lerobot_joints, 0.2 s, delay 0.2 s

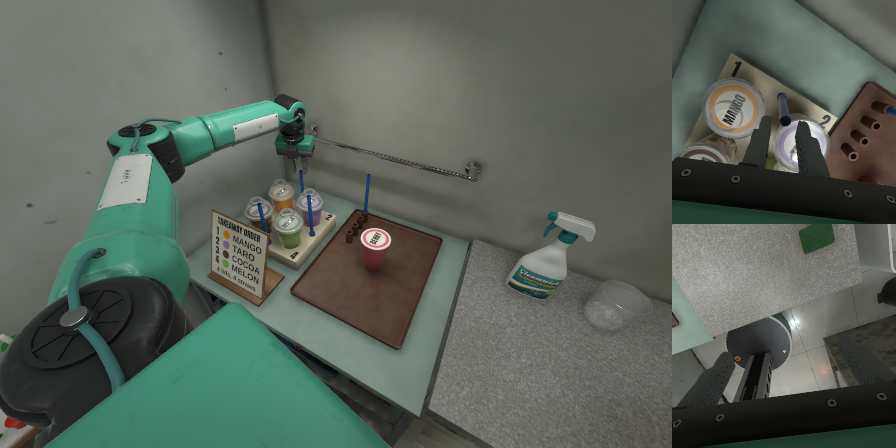R joints -23 133 35 111 -51 81 -140, 489 -307 450, 0 0 -100, 0 -100 0, 110. L joints 89 68 -92 67 -94 78 -149, 644 657 219, 15 9 -98, 52 -86 1, 26. Torso joints 741. Base. Head 40 42. Camera 119 55 689, 57 48 -67, 64 -77 0
{"right_j1.pos": -22.5, "right_j2.pos": 133.3, "right_j3.pos": 35.5, "right_j4.pos": 111.4, "right_j5.pos": -51.2, "right_j6.pos": 80.7, "right_j7.pos": -139.9, "right_grip.pos": 100, "left_j1.pos": 88.9, "left_j2.pos": 67.9, "left_j3.pos": -92.1, "left_j4.pos": 67.2, "left_j5.pos": -94.1, "left_j6.pos": 77.9, "left_j7.pos": -148.8, "left_grip.pos": 24, "t1.pos": 741.1, "forward.pos": 0.0, "left.pos": 0.0, "turn_left.pos": 0.0, "pan.pos": 40.1, "tilt.pos": 42.0}

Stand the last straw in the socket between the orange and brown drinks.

{"right_j1.pos": -22.6, "right_j2.pos": 133.4, "right_j3.pos": 35.5, "right_j4.pos": 111.4, "right_j5.pos": -51.2, "right_j6.pos": 80.7, "right_j7.pos": -139.9, "right_grip.pos": 100, "left_j1.pos": 90.8, "left_j2.pos": 63.7, "left_j3.pos": -91.2, "left_j4.pos": 64.2, "left_j5.pos": -93.8, "left_j6.pos": 86.4, "left_j7.pos": -124.3, "left_grip.pos": 26, "t1.pos": 741.0, "forward.pos": 0.1, "left.pos": -0.1, "turn_left.pos": 0.0, "pan.pos": 40.1, "tilt.pos": 42.0}
